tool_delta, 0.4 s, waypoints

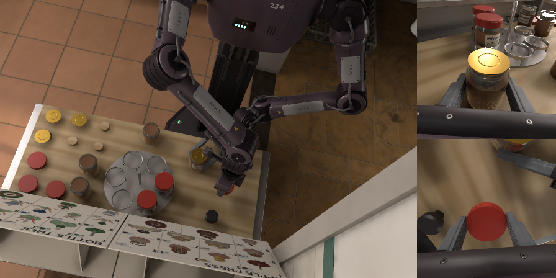R 217 1266 445, 0 100 -1, 47 1 88, 58. L 136 1300 544, -72 34 -60, -64 0 77, 57. Base. Camera 2227, 12 90 43, 99 -13 0

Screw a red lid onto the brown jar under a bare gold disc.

R572529459499501420487 L500499500500500500486 B500500500
